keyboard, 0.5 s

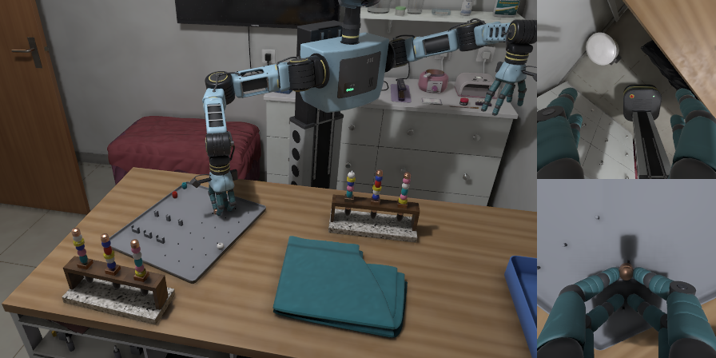R -147 789 1128, 0 100 0, -44 0 90, 13, tips 19 -14 131, 19 14 131, -19 8 129, -19 -11 129. L 726 517 1293, 0 100 0, -84 0 -55, 112, tips 19 66 131, 19 -66 131, -19 -66 131, -19 66 131. Base. Camera 1657, 0 52 86, 100 0 0

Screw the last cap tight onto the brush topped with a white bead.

R> d42 r49 s9 q23 x13 thumb 0 2 -1 index 0 -1 -1 middle 0 -2 0 ring 0 1 -1
